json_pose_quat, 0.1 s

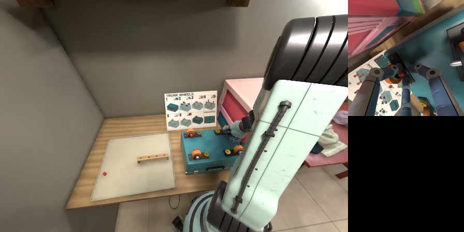R 181 -369 193, 36 -21 -91, 5 98 -21, 16, tips 0 -17 147, 12 7 146, -14 8 147. Base. Camera 38 160 757, 58 -44 -69, -60 -80 0
{"arm": {"position": [0.181, -0.369, 0.193], "rotation": [0.185, 0.004, 0.977, -0.106], "gripper": 0.016, "thumb": [0.000, -0.017, 0.147], "index": [0.012, 0.007, 0.146], "middle": [-0.014, 0.008, 0.147]}, "base": [0.000, 0.000, 0.000]}

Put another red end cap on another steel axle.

{"arm": {"position": [0.184, -0.371, 0.193], "gripper": 0.012, "thumb": [0.000, -0.015, 0.147], "middle": [-0.012, 0.006, 0.146]}}
